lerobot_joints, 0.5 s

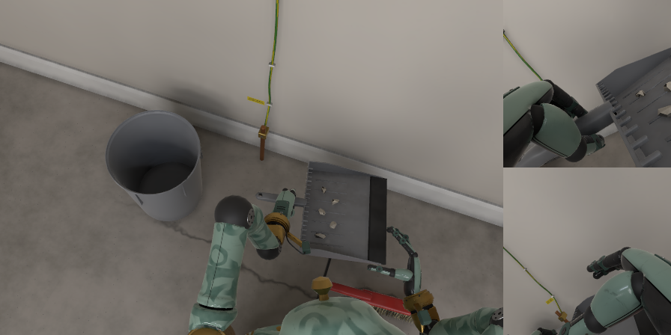R joints 106 28 7 121 -64 89 69, 393 -79 304, 22 97 5, 97 -22 5, 81, tips 13 -10 103, 18 89 104, 3 90 105. L joints 109 12 16 113 7 67 -6, 476 146 188, 45 -13 -88, -88 -24 -41, 5, tips 12 -26 103, 13 -49 104, 6 -38 50. Torso joints 12. Camera 46 100 1306, 39 15 -91, 35 -94 0
{"right_j1.pos": 105.9, "right_j2.pos": 27.6, "right_j3.pos": 6.7, "right_j4.pos": 120.9, "right_j5.pos": -63.6, "right_j6.pos": 88.5, "right_j7.pos": 68.5, "right_grip.pos": 100, "right_thumb_x.pos": 12.6, "right_thumb_y.pos": -10.3, "right_thumb_z.pos": 103.3, "right_index_x.pos": 17.8, "right_index_y.pos": 89.0, "right_index_z.pos": 104.3, "right_middle_x.pos": 3.4, "right_middle_y.pos": 89.6, "right_middle_z.pos": 105.3, "left_j1.pos": 109.5, "left_j2.pos": 11.6, "left_j3.pos": 16.1, "left_j4.pos": 113.2, "left_j5.pos": 6.7, "left_j6.pos": 66.5, "left_j7.pos": -6.1, "left_grip.pos": 6, "left_thumb_x.pos": 11.6, "left_thumb_y.pos": -26.0, "left_thumb_z.pos": 103.4, "left_index_x.pos": 13.4, "left_index_y.pos": -49.0, "left_index_z.pos": 103.6, "left_middle_x.pos": 5.7, "left_middle_y.pos": -38.5, "left_middle_z.pos": 50.3, "t1.pos": 11.8}

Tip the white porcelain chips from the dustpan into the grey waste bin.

{"right_j1.pos": 105.9, "right_j2.pos": 27.5, "right_j3.pos": 6.7, "right_j4.pos": 120.8, "right_j5.pos": -63.6, "right_j6.pos": 88.4, "right_j7.pos": 68.6, "right_grip.pos": 100, "right_thumb_x.pos": 12.6, "right_thumb_y.pos": -10.3, "right_thumb_z.pos": 103.3, "right_index_x.pos": 17.8, "right_index_y.pos": 89.0, "right_index_z.pos": 104.3, "right_middle_x.pos": 3.4, "right_middle_y.pos": 89.6, "right_middle_z.pos": 105.3, "left_j1.pos": 133.8, "left_j2.pos": 28.1, "left_j3.pos": -1.0, "left_j4.pos": 129.8, "left_j5.pos": -8.0, "left_j6.pos": 59.1, "left_j7.pos": -5.5, "left_grip.pos": 0, "left_thumb_x.pos": 17.8, "left_thumb_y.pos": -52.2, "left_thumb_z.pos": 91.4, "left_index_x.pos": 17.4, "left_index_y.pos": -31.0, "left_index_z.pos": 95.5, "left_middle_x.pos": 5.5, "left_middle_y.pos": -37.6, "left_middle_z.pos": 52.1, "t1.pos": 11.9}
